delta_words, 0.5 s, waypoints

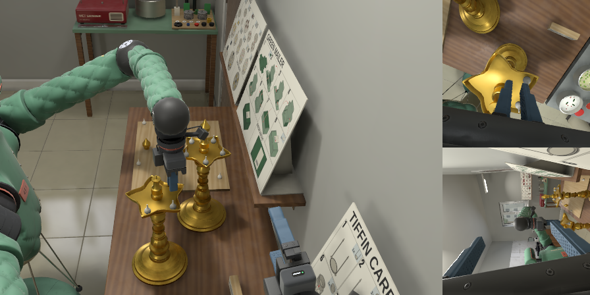R 123 553 498, -20 -7 98, 14 98 10, 110. L -87 752 849, 0 100 1, 30 1 -95, 14. Camera 1087, 3 59 80, 100 -5 0

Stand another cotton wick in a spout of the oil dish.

R right 0 tipaway 0 L left 33 up 16 away 164 ccw 6
